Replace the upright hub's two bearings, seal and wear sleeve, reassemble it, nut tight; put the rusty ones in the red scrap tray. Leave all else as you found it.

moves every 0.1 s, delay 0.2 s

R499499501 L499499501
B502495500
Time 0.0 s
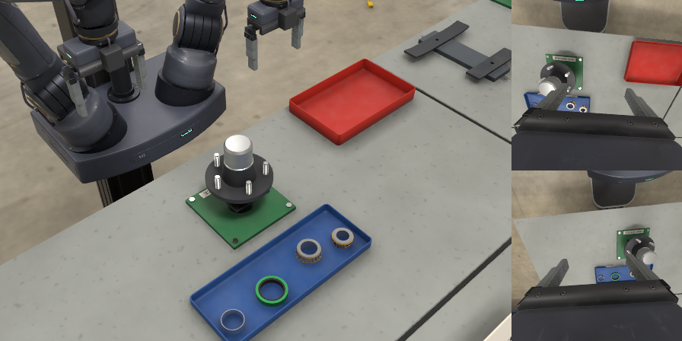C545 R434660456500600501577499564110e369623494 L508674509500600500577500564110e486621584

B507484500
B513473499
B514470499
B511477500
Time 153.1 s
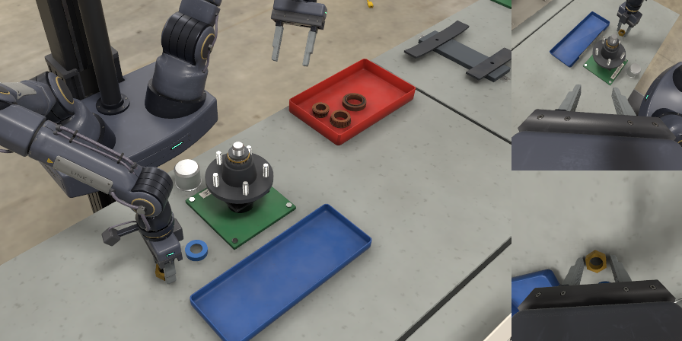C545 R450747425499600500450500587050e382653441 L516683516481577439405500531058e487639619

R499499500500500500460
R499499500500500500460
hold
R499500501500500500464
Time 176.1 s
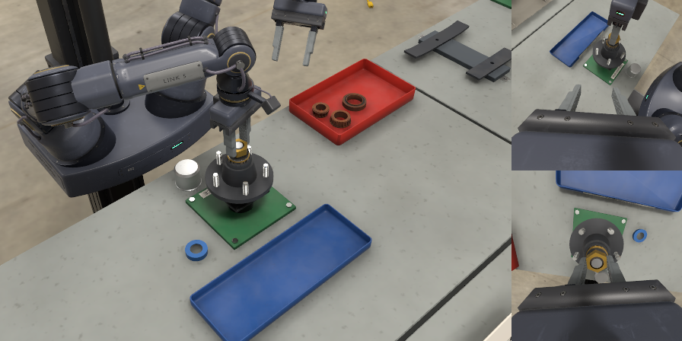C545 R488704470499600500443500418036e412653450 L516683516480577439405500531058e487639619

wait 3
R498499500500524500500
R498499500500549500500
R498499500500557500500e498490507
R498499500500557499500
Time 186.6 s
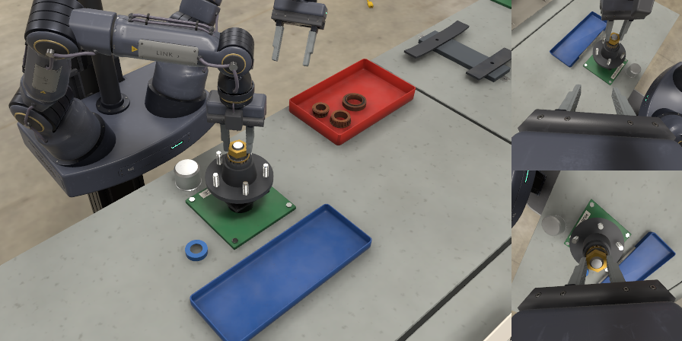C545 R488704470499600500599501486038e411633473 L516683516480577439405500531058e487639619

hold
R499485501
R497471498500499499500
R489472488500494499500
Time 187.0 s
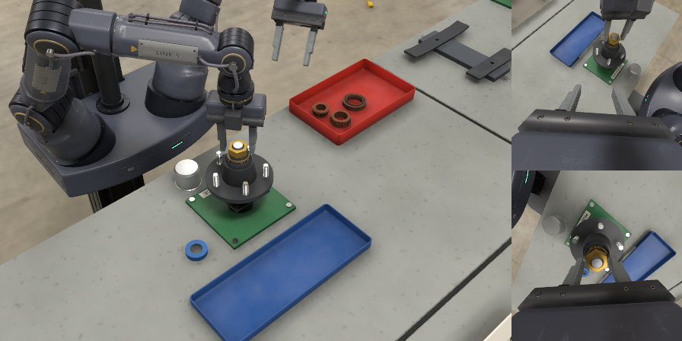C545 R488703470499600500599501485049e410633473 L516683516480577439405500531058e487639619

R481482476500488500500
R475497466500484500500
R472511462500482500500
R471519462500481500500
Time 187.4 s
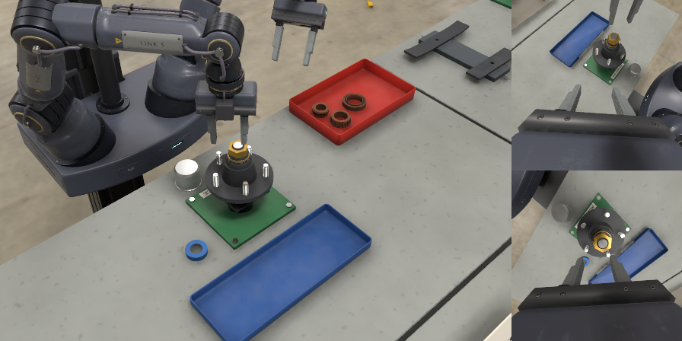C545 R482694463500600500600500498049e405631473 L516683516480577439405500531058e487639619

R473523464500480500500
R475529467500479500500
R479535472499478500512e488509482
R485542480499478500500
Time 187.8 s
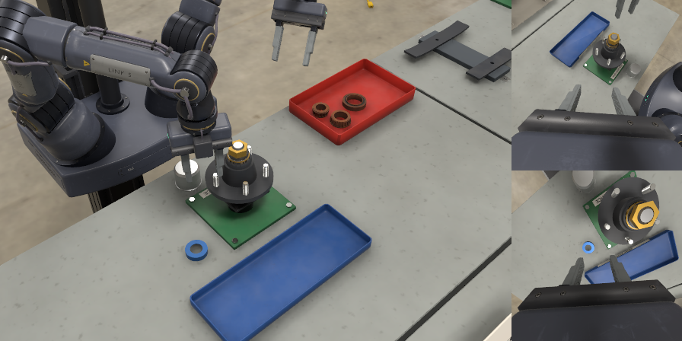C545 R470703446500600501596500528049e396631466 L516683516480577439405500531058e487639619

R490547488500479500500
R495546495500483500500
R498545499500487500500
R499539500499493500500
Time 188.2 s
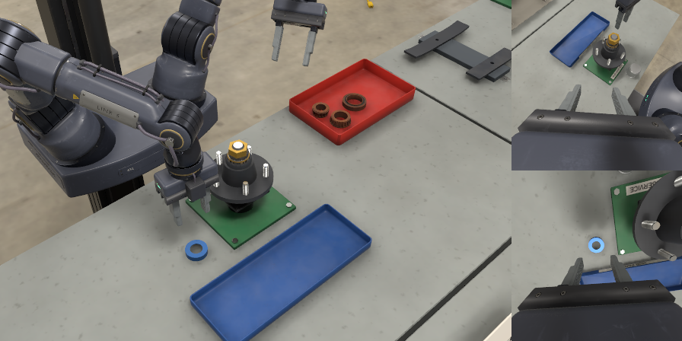C545 R465722438500600501582500557059e393636458 L516683516481577439405500531058e487639619

R499530500
R499516501
hold
hold
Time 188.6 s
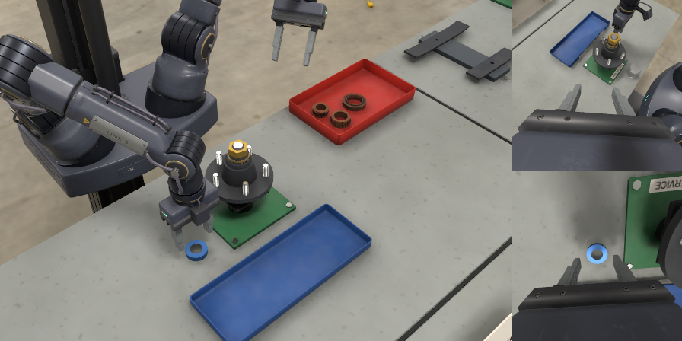C545 R465738438500600500577500564061e397641454 L516683516481577439405500531058e487639619

R499499500
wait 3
R499508499
R500517499
R500521499
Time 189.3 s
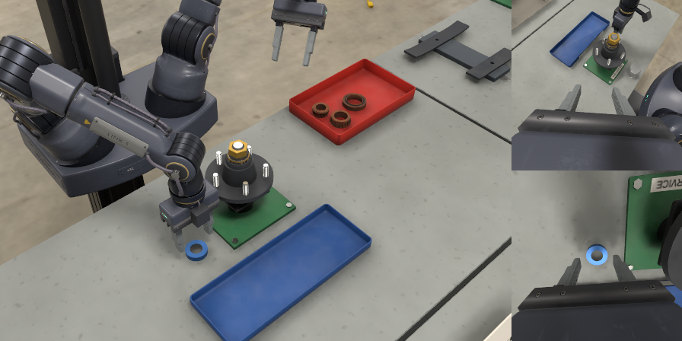C545 R465738438500600500577500564061e397641454 L516683516480577439405500531058e487639619

R499518500
R499511501
hold
hold
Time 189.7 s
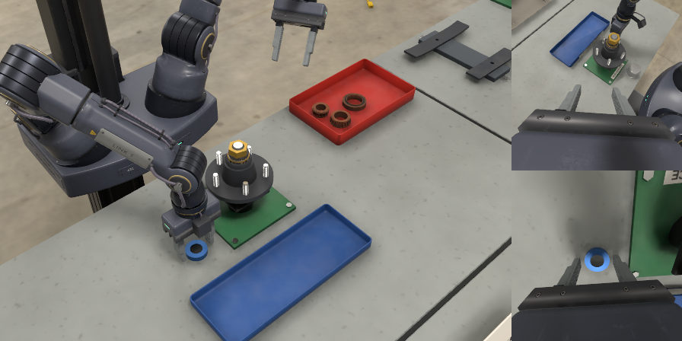C545 R465747438500600500577500564061e400645451 L516683516481577439405500531058e487639619

R499499500500500500460
R499499500501500500460
R499499500500500500460
hold
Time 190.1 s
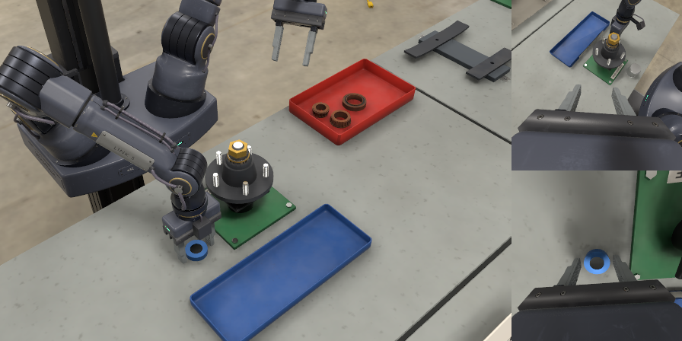C545 R465748438500600500577500564061e401645451 L516683516481577439405500531058e487639619

hold
hold
R499499500500500499460
R499499501500500499490
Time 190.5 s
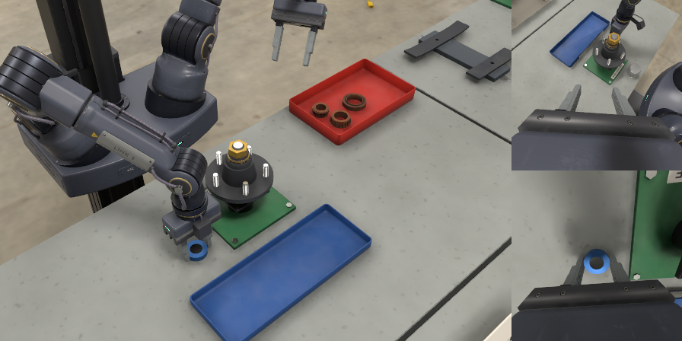C545 R465747438500600500577500564047e401645451 L516683516481577439405500531058e487639619

R499499501500500500490
R499500500500500500490
R499500500
hold
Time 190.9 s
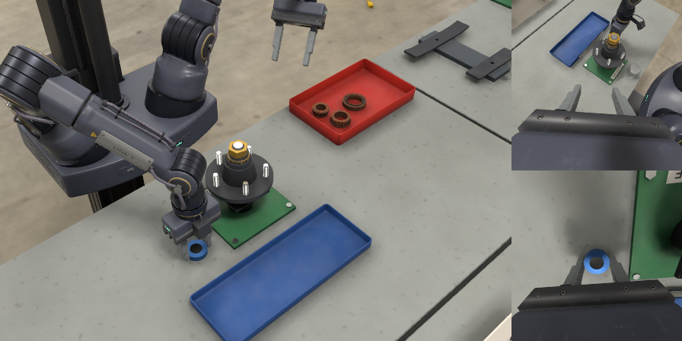C545 R465747438500600500577500564046e401645451 L516683516481577439405500531058e487639619

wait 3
R499486500
R499471500
R499459501e486488507
R499452501
R498450500
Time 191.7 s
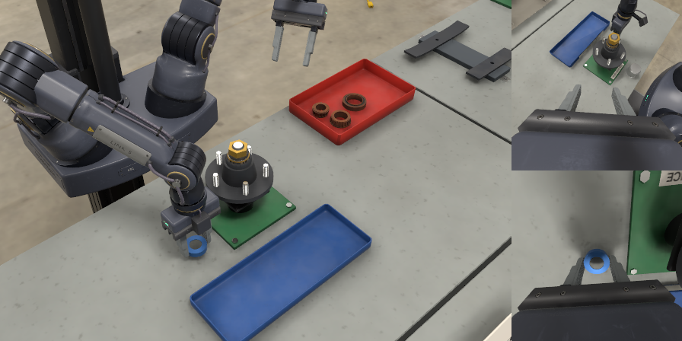C545 R465742438500600500577500564046e399642453 L516683516480577439405500531058e487639619

R500449501
R502449504
R504451508
R509455515
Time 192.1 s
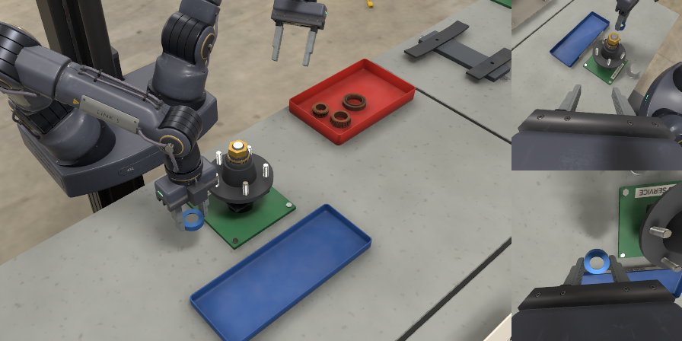C545 R465720438501600500577499564046e392636458 L516683516480577439405500531058e487639619

R515459522
R520466530
R523474535
R525482538
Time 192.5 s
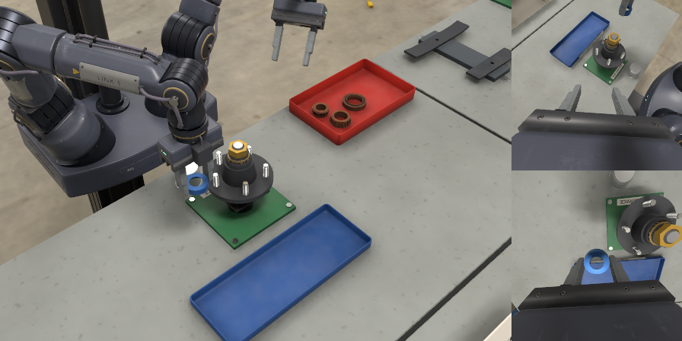C545 R469700444501600500577500564046e393633463 L516683516481577439405500531058e487639619

R527488540
R525496537e525505507
R521503532
R513512520
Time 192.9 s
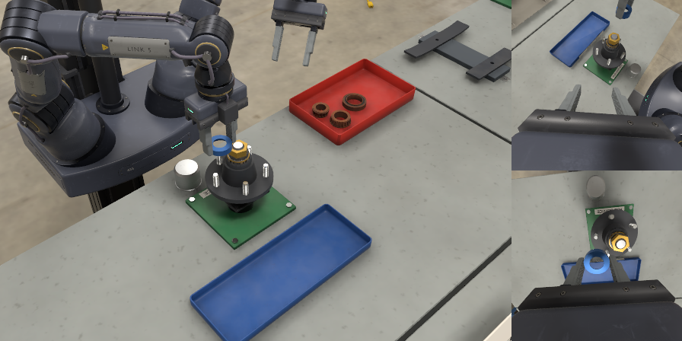C545 R481691461500600500577500564046e403632468 L516683516481577439405500531058e487639619

R504518509
R499513502
R498504500
hold
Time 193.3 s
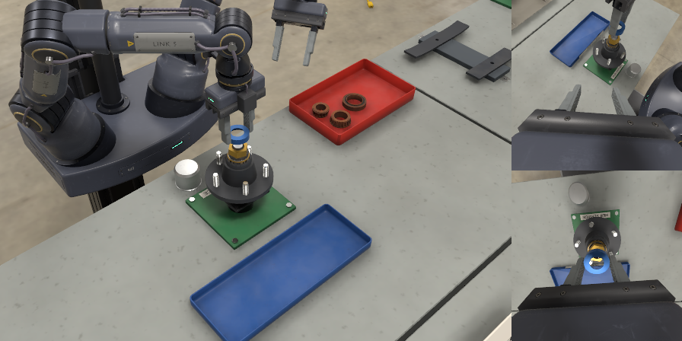C545 R488696470500600500577500564046e409634470 L516683516480577439405500531058e487639619

R499499500
hold
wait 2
R498505500
R498510500
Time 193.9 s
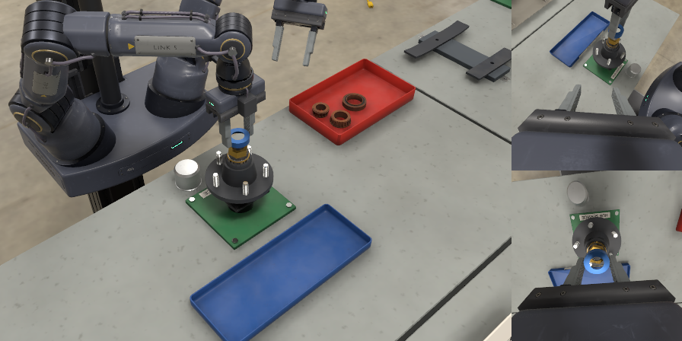C545 R488697470500600500577500564046e409634470 L516683516480577439405500531058e487639619

R498512500
R499510501
R498506501
hold
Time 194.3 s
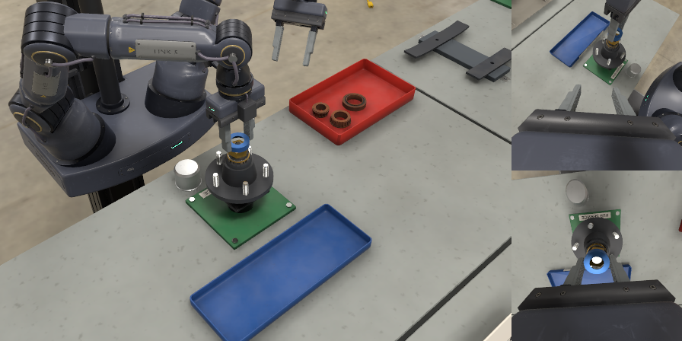C545 R488701470500600500577500564046e409635469 L516683516480577439405500531058e487639619

R499499500
hold
hold
hold
R498503500
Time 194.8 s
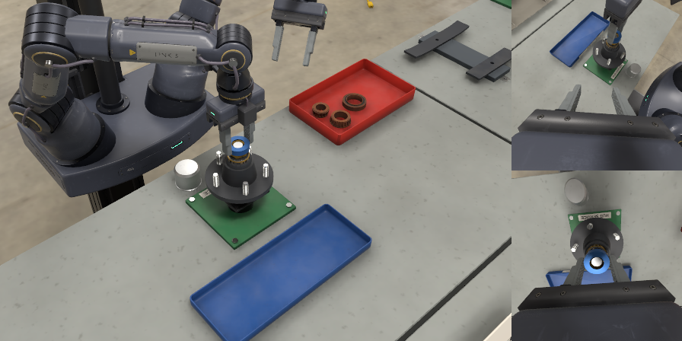C545 R488702470500600500577500564046e409635469 L516683516480577439405500531058e487639619

R498506500500500500514
hold
hold
hold
hold
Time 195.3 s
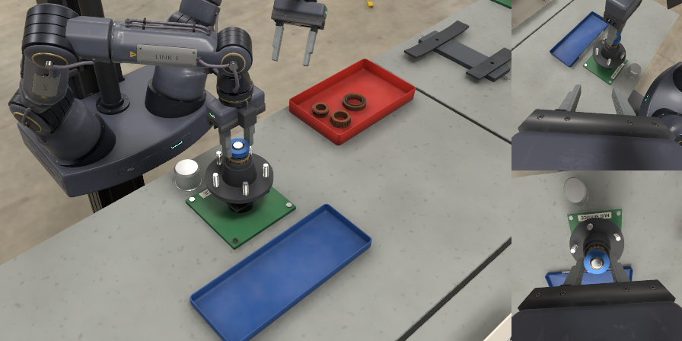C545 R488704470500600500577500564046e410635469 L516683516480577439405500531058e487639619

hold
hold
hold
R499484500
R497470502
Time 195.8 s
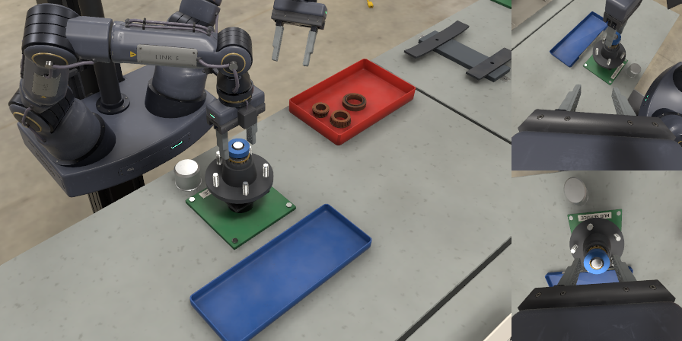C545 R488704470500600500577500564060e410635469 L516683516480577439405500531058e487639619

R485472509
R471483516
R462498522
R459512525
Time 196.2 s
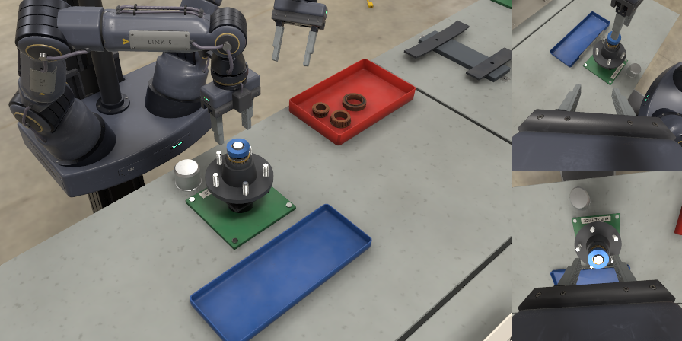C545 R484695473500600500577500564060e407633471 L516683516480577439405500531058e487639619

R460520525
R461525524501500500514
R465532521e478495502
R472537517
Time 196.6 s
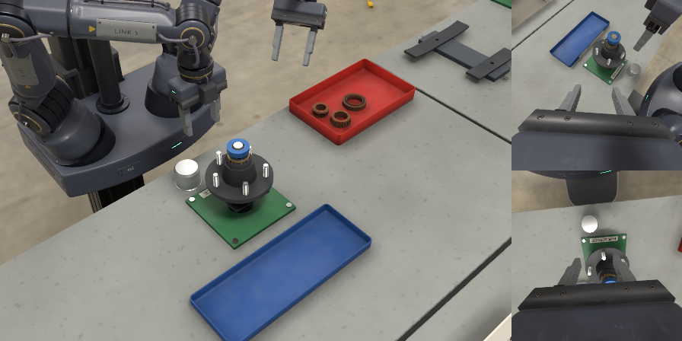C545 R467701484500600500577500564060e392626474 L516683516480577439405500531058e487639619

R482543511
R492544504
R497539501
R498531500
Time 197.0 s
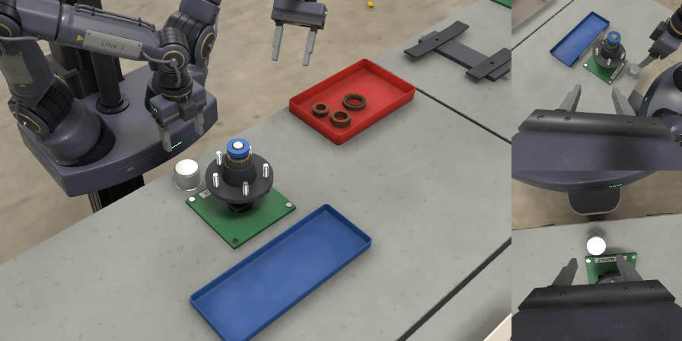C545 R457718490500600500577500564074e387625475 L516683516480577439405500531058e487638619

R499516501
hold
hold
hold
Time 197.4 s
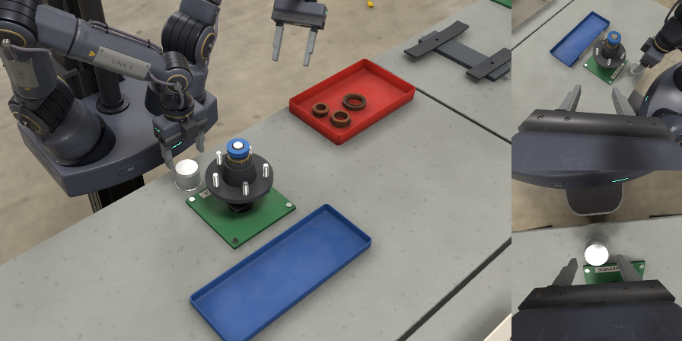C545 R456729490500600500577500564074e393627472 L516683516480577439405500531058e487638619

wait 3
R499509499
R499519499
R498523500
R499522500
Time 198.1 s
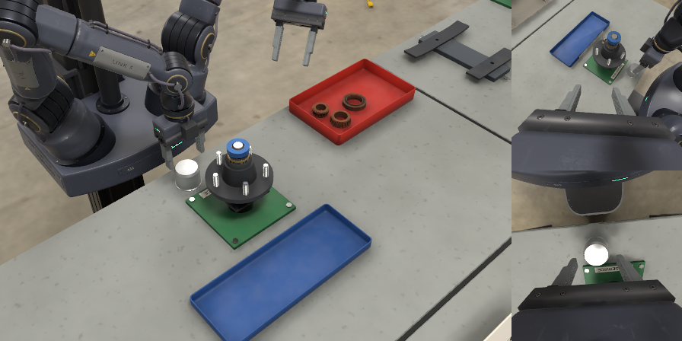C545 R457731490500600500577500564074e394628472 L516683516481577439405500531058e487638619

R499521500
R498520500
R499511501
hold
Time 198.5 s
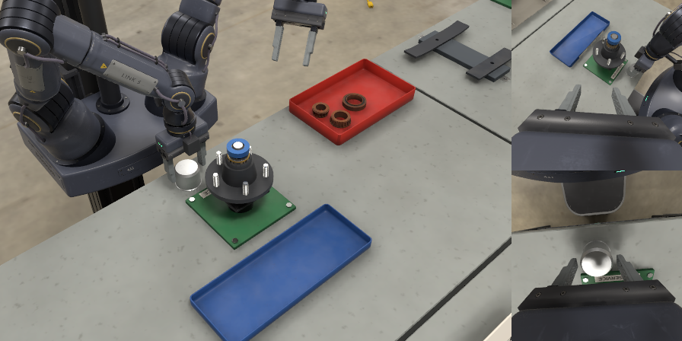C545 R457741490500600500577500564074e401630470 L516683516481577439405500531058e487638619

hold
R498499500500500500460
R499500500500500500460
R499500500500500500460
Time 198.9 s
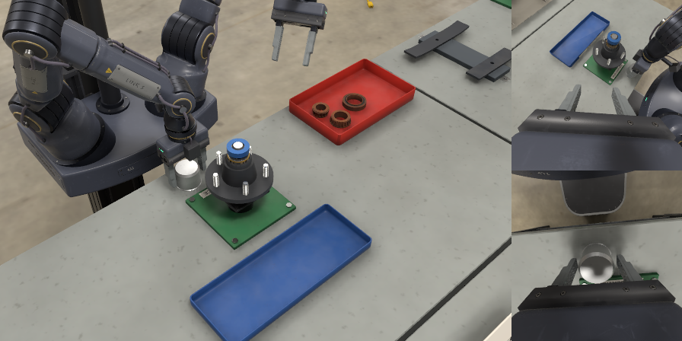C545 R457744490500600500577500564074e403631470 L516683516481577439405500531058e487638619

hold
R499499500500500500460
R499499500500500500490
R499499500500500500490
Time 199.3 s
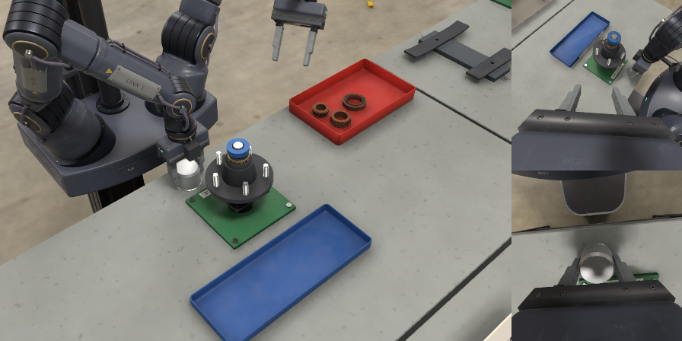C545 R457744490500600500577500564060e403631470 L516683516480577439405500531058e487638619

R498499500500500500490
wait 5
R499486500
R499472500
R499461500e475491503
R499454500
